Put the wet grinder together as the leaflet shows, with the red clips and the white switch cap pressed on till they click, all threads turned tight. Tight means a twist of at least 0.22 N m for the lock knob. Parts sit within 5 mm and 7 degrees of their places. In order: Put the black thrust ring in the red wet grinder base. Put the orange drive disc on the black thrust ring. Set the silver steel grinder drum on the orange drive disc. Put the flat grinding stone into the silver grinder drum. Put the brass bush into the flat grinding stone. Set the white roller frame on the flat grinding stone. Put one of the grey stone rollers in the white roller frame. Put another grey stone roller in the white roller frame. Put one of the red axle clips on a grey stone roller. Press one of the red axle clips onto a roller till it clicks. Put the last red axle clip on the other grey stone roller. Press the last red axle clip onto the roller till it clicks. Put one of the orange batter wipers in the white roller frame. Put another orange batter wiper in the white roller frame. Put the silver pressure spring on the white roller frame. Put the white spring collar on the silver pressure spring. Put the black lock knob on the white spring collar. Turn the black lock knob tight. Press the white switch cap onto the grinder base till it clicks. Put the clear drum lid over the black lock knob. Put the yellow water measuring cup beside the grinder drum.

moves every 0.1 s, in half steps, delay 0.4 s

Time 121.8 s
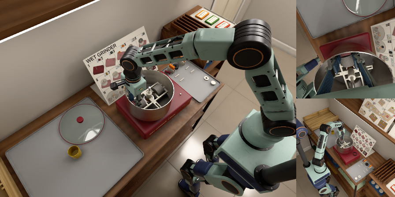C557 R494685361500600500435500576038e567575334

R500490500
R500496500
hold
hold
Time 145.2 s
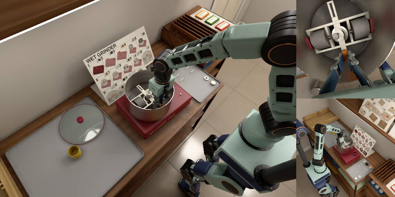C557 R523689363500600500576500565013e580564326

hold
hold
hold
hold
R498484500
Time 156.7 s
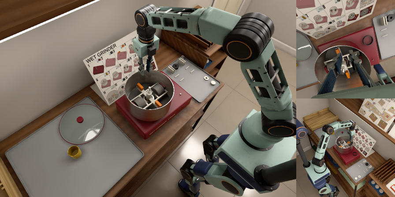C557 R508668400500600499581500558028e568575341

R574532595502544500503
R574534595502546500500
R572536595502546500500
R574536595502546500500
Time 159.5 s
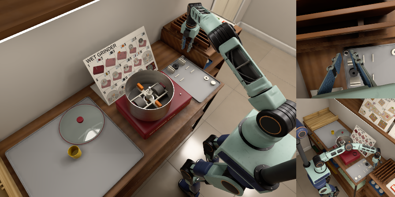C557 R576711486507599508579500439031e582619396

R500516500
hold
hold
R500500500500500500479
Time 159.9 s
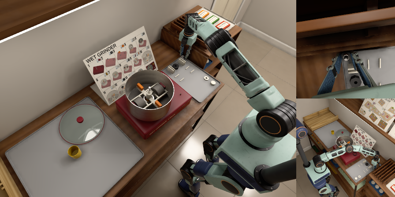C557 R576724486507599508579500439031e582627398

hold
hold
hold
hold
hold
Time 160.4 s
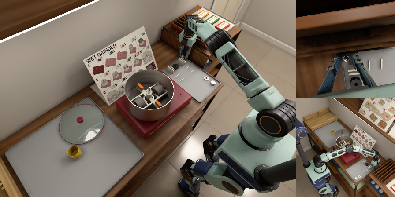C557 R576725486507599508579500439031e582628398

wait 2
R500484500
R500462500
R500430500
R500402500
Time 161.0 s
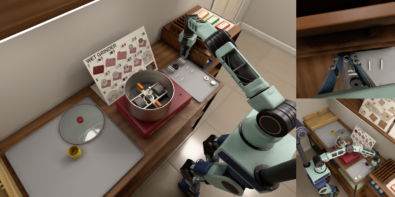C557 R576725486507599508579500439022e582628398

R498386498
R497384494
R485402476498498500500
R472424452
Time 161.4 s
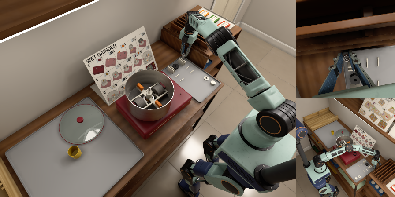C557 R576717486506599509579500439021e582622397

R454446425500496500500e455428429
R445458405500494498500
R438464394498494498500
R438464392498492500500
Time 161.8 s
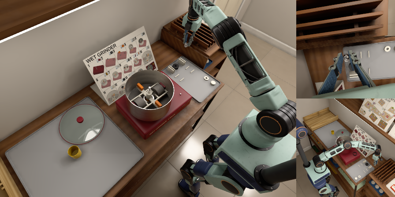C557 R574694484506599508579500439021e582609392

R440464395498492500500
R440462395498492498500
R438464394496492497500
R438466394496490499500
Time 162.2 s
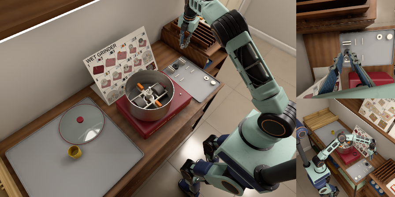C557 R563684465506599509582501442021e573593375

R438464394498490500500e501462419
R438462394498490500500e503466420
R438464394498492500500
R438468394498492500500
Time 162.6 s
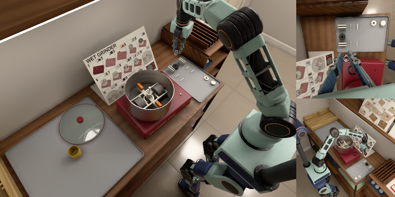C557 R550676442505599509585500447021e570580355

R440474395498492498500
R436478394498492500500
R436486392498492500500
R440494395498492500500
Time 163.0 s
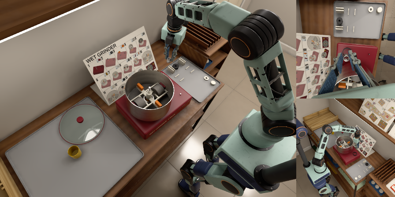C557 R537668419504599509589501454021e572572338

R445498405500494500500
R451500418500496500500
R467506445
R486512474
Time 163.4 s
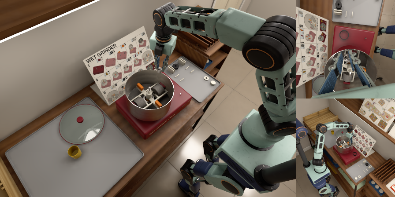C557 R523663396504600509591500459021e574568325

R495510491
hold
hold
hold
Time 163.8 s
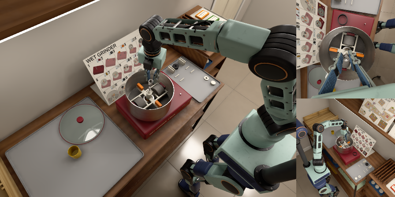C557 R513663379504599510592500462021e574568318

R500504500
R500510498
R500512498e493506495
R500510500e493506495
R500508500
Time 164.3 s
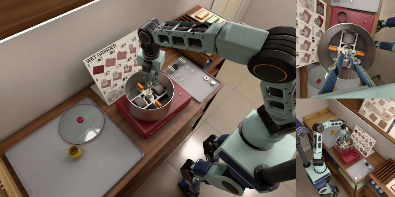C557 R512665377504600509592500462021e574568318

hold
R500500500
hold
R500502500
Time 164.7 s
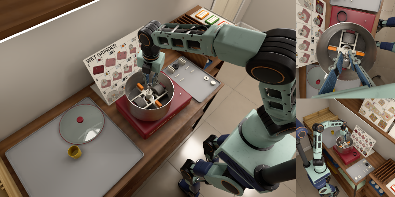C557 R512667377504600509593500462021e573569317

R500512500
R500522500
R500534500
R500542500
R498536498
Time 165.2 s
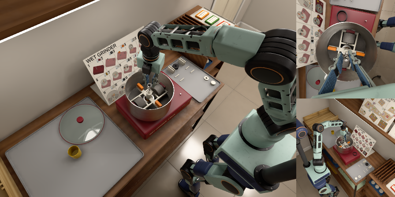C557 R512668377504600509592500462021e573569317

R497524495
R497510495
hold
hold
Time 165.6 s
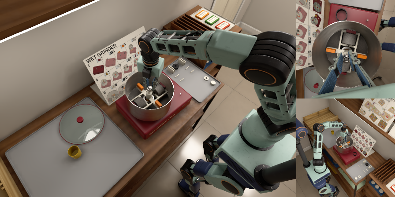C557 R513675378504599509592500462021e570571317

R497500494498498502513
hold
R498500498500500500500
hold
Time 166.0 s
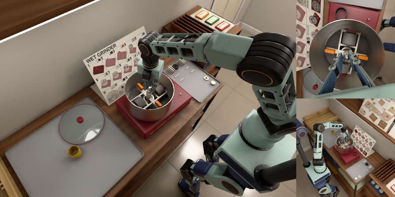C557 R513677378504599509592500462021e569572318

hold
hold
R500484500
R502466502
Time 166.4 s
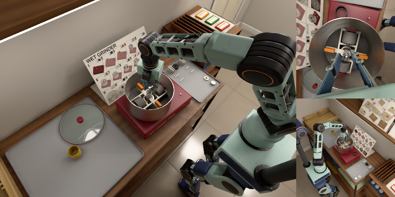C557 R512677377504600509593500462034e569571318

R515448510
R531444521500498500503
R559460537498498500500
R585484554498498500500
R602502567498496502500
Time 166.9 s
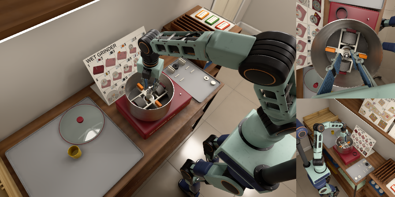C557 R512674377504600509593500462034e571570318

R604512567496494501500e536480529
R604526565496494499500
R598540562498496500504
R598554562498496500500
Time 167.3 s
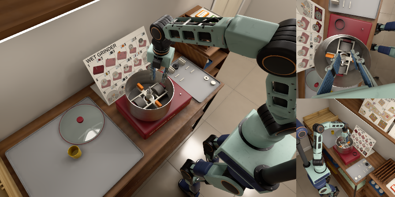C557 R525666385503600508593500464037e580564321

R593562559498494500505
R589566557498494500500
R591568557498494502500
R591568557498496502500
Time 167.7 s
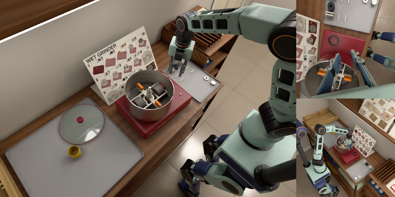C557 R547671399502600506595500467037e586561328

R589568559498496500503
R591568559498494500500e495536580
R591566557498494502500
R591568557
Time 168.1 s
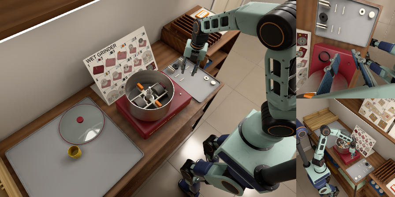C557 R567685412501600504596500472042e585564341

R591568557500496500500
R583564556500496500500
R576556549
R558542536500498500500
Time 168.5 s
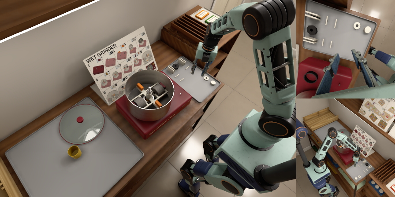C557 R587700425500600501597500475045e584572359

R535526521
R515512510
hold
hold
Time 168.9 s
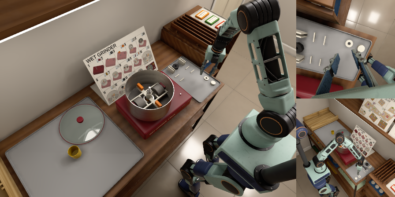C557 R605714437500600500597500477045e590582377

hold
R500510500
R500522500
R500534500
